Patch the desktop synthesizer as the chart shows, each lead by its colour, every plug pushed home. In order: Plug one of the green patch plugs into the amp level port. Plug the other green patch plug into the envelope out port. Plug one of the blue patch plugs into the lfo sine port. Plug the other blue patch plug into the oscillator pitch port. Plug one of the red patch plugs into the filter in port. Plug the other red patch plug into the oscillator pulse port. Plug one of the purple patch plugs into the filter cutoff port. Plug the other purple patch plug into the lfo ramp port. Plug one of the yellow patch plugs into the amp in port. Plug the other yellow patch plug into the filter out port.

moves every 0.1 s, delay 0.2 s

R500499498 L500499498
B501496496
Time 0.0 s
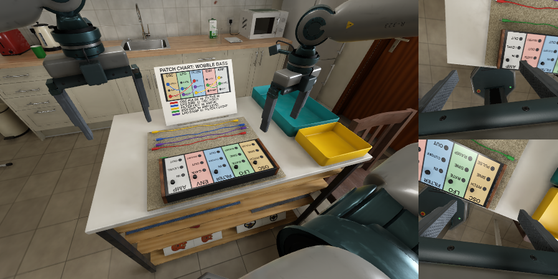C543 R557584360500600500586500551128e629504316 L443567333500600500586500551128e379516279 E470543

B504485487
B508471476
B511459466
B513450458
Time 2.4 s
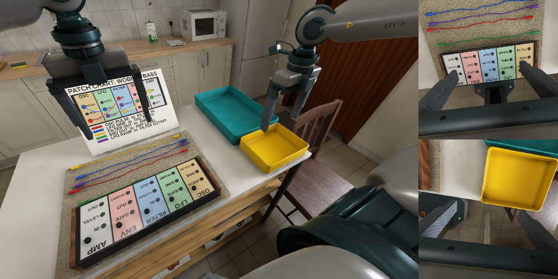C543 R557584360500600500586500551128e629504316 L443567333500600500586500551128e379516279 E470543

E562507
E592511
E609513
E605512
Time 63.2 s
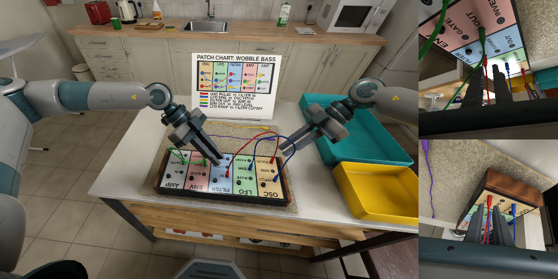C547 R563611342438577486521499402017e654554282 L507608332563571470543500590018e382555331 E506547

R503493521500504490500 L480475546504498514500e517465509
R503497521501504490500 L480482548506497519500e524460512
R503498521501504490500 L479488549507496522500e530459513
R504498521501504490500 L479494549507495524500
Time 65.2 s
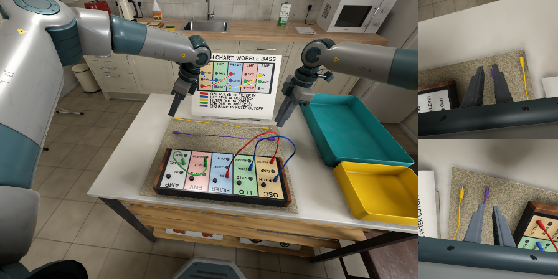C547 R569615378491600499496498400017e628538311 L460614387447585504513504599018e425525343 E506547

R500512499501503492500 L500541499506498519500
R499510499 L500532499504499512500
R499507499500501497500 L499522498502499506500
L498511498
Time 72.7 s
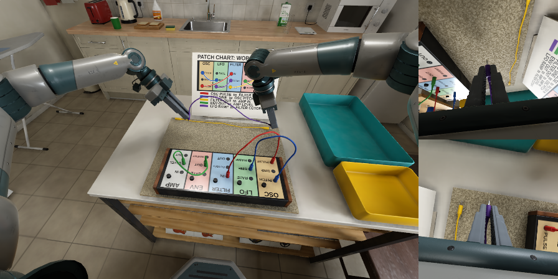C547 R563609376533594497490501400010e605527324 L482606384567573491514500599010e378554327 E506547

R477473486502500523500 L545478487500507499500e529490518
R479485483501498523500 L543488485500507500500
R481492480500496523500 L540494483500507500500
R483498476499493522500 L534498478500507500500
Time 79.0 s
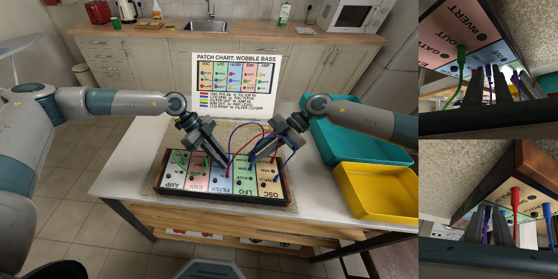C547 R537624341432570477531500405017e643568296 L515623334562570465549500587018e392563335 E506547

R510483503501501499500 L490483505
R513475504501501497500e504483498 L486475508
R514470505501503494500e503476500 L483469513
R513469508500504492500 L482466518
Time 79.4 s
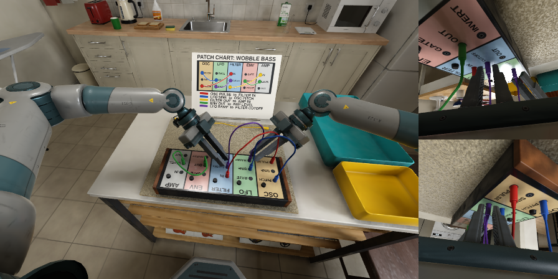C547 R540619342433571478531500405017e644565295 L512618335562570465549499587018e389560334 E506547

R512473513500505491500 L481465525
R511479519501505491500 L481467531500500501500
R511486524501505491500 L479470538502499506500
R512492527501505491500 L477475543504498511500
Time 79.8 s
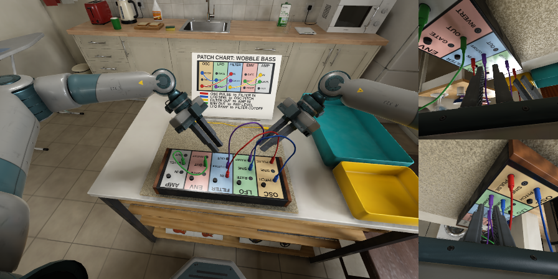C547 R545609347439577482525498403017e644556296 L506606344562570465549500587018e386555333 E506547

R513495527501505490500 L475480547506497516500e517463508
R513498527501505490500 L474486548507497519500
R512498528501505490500 L474491548508496521500
R513500528501505490500 L473496547508496522500
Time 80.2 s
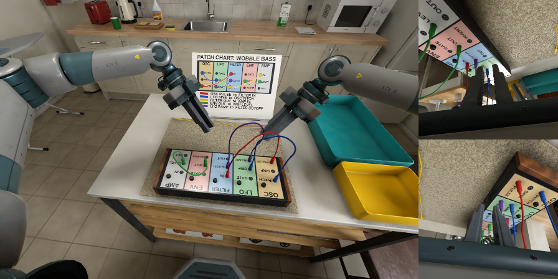C547 R549608356447584486519496402017e640551301 L497599360551581471547503588018e390544335 E506547

R513499528501505491500 L472499547508496522500
R513500527501505490500e484487515 L471500547509496522500
R512499528501505490500 L469500546509496523500e535476509
R512498528502505490500 L467500544509496523500e535477508
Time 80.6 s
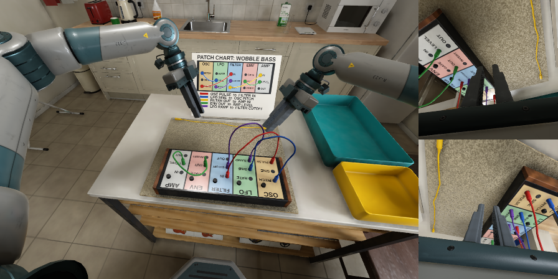C547 R554608366456589490513495401017e635548306 L488598376530593480541506591018e399535338 E506547

R512498528502505491500 L465499543509496522500
R513500527502505491500 L464500542509496522500
R513500527501505490500 L464500542509496522500
R512500528501505490500 L464500542509496522500
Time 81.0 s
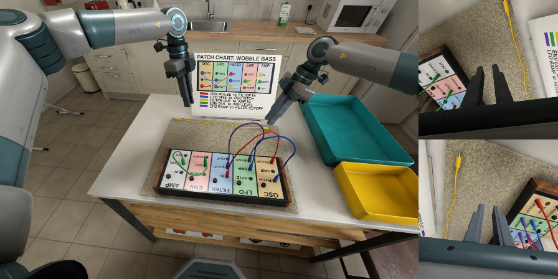C547 R558608376466594493506495400017e630543310 L476598392505599490535507593018e410527340 E506547

R512502528501505490500 L466503539508496522500
R512506527501505490500 L468508535508496523500
R513509527502505490500 L474517529509496523500
R512512525502505490500 L480526522509496523500
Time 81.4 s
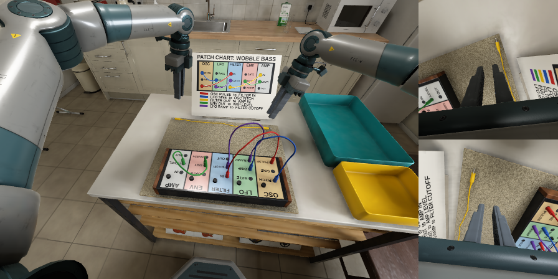C547 R563609387476597495500495400017e622541316 L464599406480598498528508596018e422526342 E506547

R510512521502505490500 L487535514509496522500
R507513515501505490500 L492540507509497522500
R504513508501505490500 L496543502509497522500
R501513503502505491500 L498542500508497522500
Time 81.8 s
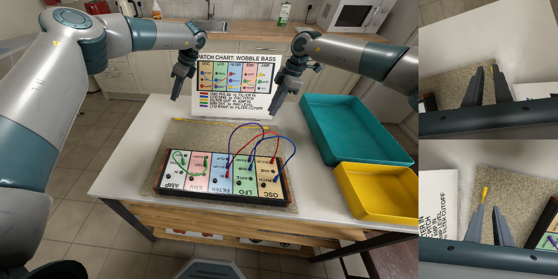C547 R567614395489599498492497400017e615541320 L458612412451587506521505598018e434531345 E506547

R500512500502505492500 L500541499507497520500
R499511499501504493500 L501537498506497517500
R499508499 L500529498505498511500
R499506499500501497500 L499520498
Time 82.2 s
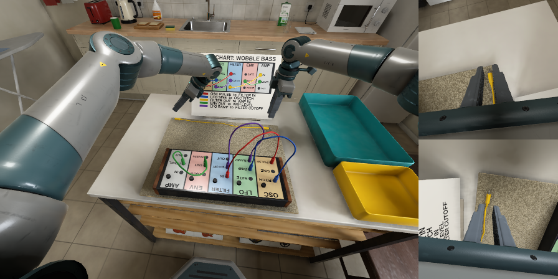C547 R567618396498600500487499401017e612541322 L458624412434574510517502599018e448543347 E506547

L498510499
L499505498
hold
hold
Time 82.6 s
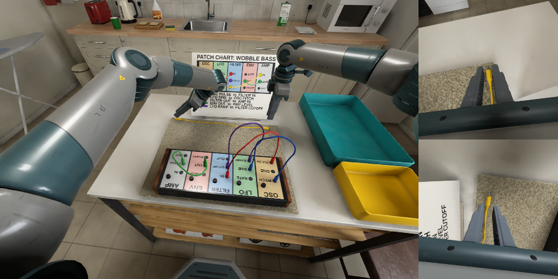C547 R567620396500600500486500401017e611542323 L458630412430571511516500599018e452548347 E506547

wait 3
L498498499
hold
hold
L498499498
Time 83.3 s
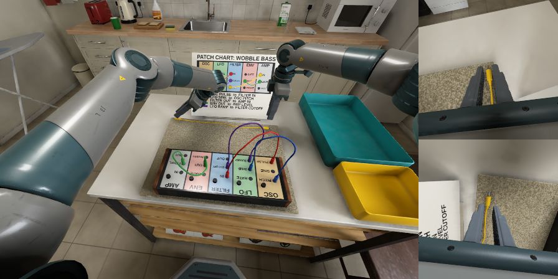C547 R567620396500600500486500401017e611542323 L458630412430571511516500599018e451548347 E506547

hold
hold
hold
L500502499
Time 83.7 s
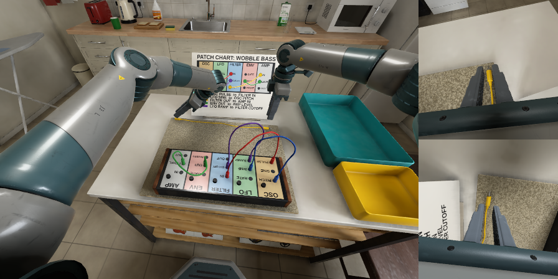C547 R567620396500600500486500401017e611542323 L458630412430571511516500599018e451548347 E506547

L500505498
L500510498
L499514498
L499514499
L499511499
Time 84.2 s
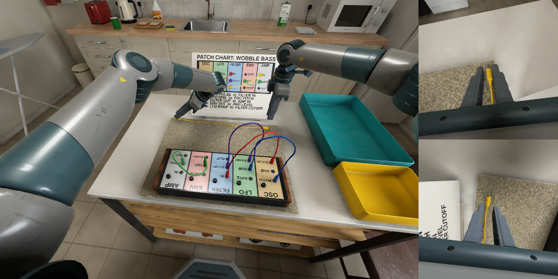C547 R567620396500600500486500401017e611542323 L458633412430571511516500599018e452550347 E506547

L499505499
hold
hold
L499499498500500500482
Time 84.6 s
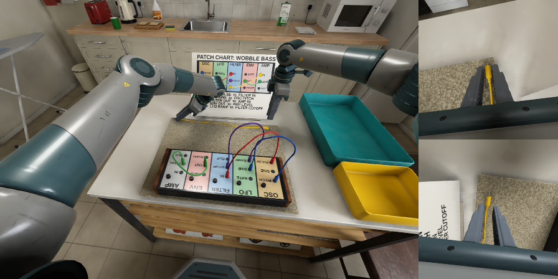C547 R567620396500600500486500401017e611542323 L458636412430571511516500599018e452552347 E506547

hold
hold
hold
hold
